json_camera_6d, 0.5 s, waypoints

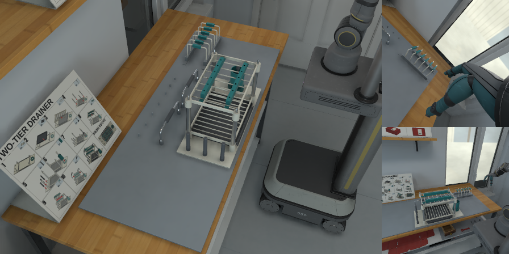R 305 -560 1675, -6 67 74, -93 -30 20, 81, tips 13 -10 103, 20 86 105, 5 90 105. Base. Camera 1141, 0 -67 -74
{"arm": {"position": [0.305, -0.560, 1.675], "rotation": [-0.354, 0.677, -0.645, -0.934, -0.298, 0.199], "gripper": 0.081, "thumb": [0.013, -0.010, 0.103], "index": [0.020, 0.086, 0.105], "middle": [0.005, 0.090, 0.105]}, "base": [0.000, 0.000, 0.000]}

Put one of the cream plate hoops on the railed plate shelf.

{"arm": {"position": [0.261, -0.552, 1.701], "rotation": [-0.053, 0.785, -0.617, -0.993, -0.106, -0.049], "gripper": 0.043, "thumb": [0.013, 0.015, 0.104], "index": [0.020, 0.068, 0.105], "middle": [0.005, 0.068, 0.105]}, "base": [0.000, 0.000, 0.000]}
